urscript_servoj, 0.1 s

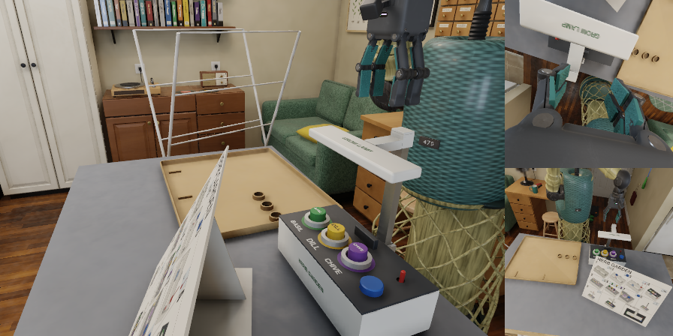R joints 156 -4 37 89 -12 -70 57, 664 129 1213, 0 0 -100, -28 -96 0, 72. Torso joints 566. Base. Camera 1183 454 1317, -55 -74 -39, -80 59 0
servoj([2.7287, -0.0629, 0.6543, 1.5592, -0.2135, -1.2146, 0.9871])
rq_move(91)
set_torso([0.566])
set_base([0.000, 0.000, 0.0000])

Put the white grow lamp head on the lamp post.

servoj([2.7924, -0.0081, 0.6490, 1.6310, -0.2090, -1.2336, 0.9746])
rq_move(73)
set_base([0.000, 0.000, 0.0006])
